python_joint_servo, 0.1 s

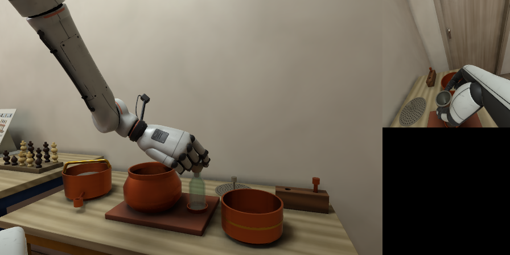R joints -35 15 127 110 -60 28, 630 165 179, 71 18 -68, 28 -96 3, 30, tips 22 31 177, 22 102 178, 9 64 89, -14 61 79, -32 59 72. Torso joints 413. Camera 204 -403 371, 58 80 -12, 81 -59 -2
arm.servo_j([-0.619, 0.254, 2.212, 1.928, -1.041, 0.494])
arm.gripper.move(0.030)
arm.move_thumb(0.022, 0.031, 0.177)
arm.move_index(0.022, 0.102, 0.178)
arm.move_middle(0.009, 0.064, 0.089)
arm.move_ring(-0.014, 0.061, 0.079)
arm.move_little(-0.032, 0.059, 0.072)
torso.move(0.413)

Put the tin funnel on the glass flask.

arm.servo_j([-0.619, 0.255, 2.212, 1.928, -1.040, 0.494])
arm.gripper.move(0.029)
arm.move_thumb(0.022, 0.030, 0.177)
arm.move_index(0.022, 0.103, 0.178)
arm.move_ring(-0.014, 0.062, 0.079)
arm.move_little(-0.030, 0.059, 0.073)
